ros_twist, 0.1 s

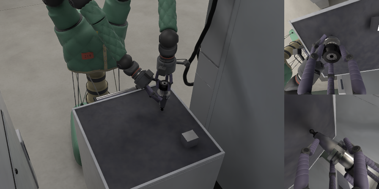R 583 269 921, 62 62 -47, -45 78 44, 73. L 588 273 995, 0 0 -100, 90 43 0, 49. Camera 1605 -82 1897, -72 18 -67, 22 98 2

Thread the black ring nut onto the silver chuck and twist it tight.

right_twist: {linear: {x: 0.000, y: 0.000, z: 0.000}, angular: {x: 0.00, y: 0.00, z: 0.00}}
right_gripper: {position: 0.059}
left_twist: {linear: {x: 0.000, y: 0.000, z: 0.000}, angular: {x: 0.00, y: 0.00, z: -1.94}}
left_gripper: {position: 0.038}
